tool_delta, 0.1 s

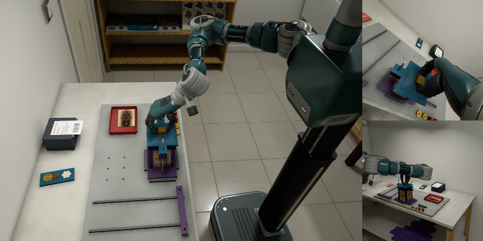R -25 716 656, 1 100 1, -99 1 -10, 29, tips 15 25 124, 24 68 125, 7 69 125, -10 43 56, -22 42 51. Base. Camera 916, 4 71 70, 100 -6 0

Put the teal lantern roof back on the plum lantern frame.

R498498478500500500499t501502500i499500500m500499500r500497510l501497509
